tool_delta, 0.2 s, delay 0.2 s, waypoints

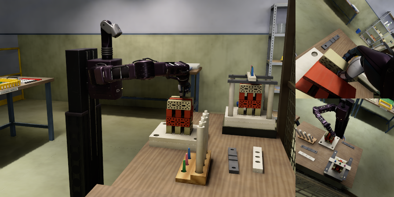R 193 351 1656, 0 100 0, 28 0 96, 34, tips 12 16 104, 19 63 105, 6 63 105, -8 35 49, -18 35 44. Base. Camera 586, 0 21 98, 100 0 0

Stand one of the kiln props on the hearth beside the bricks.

R498500466500500500501t500500500i500500500m500500500r500499506l501499504 B500499500
